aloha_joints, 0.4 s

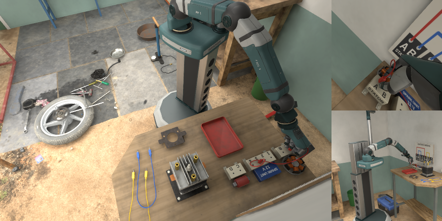R joints -79 69 60 8 6, 187 751 871, -4 11 -99, 27 96 9, 6, tips 14 32 124, 16 62 125, 6 43 73. Torso joints 695. Base. Camera 759 625 1631, -38 -43 -82, -71 71 -5
[-1.379, 1.208, 1.055, 0.136, 0.098, 0.06, 0.014, 0.032, 0.124, 0.016, 0.062, 0.125, 0.006, 0.043, 0.073, 0.695, 0.000, 0.000, 0.000]

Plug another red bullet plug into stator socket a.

[-1.381, 1.207, 1.057, 0.135, 0.099, 0.05, 0.015, 0.034, 0.124, 0.016, 0.061, 0.125, 0.006, 0.043, 0.074, 0.695, 0.000, 0.000, 0.001]
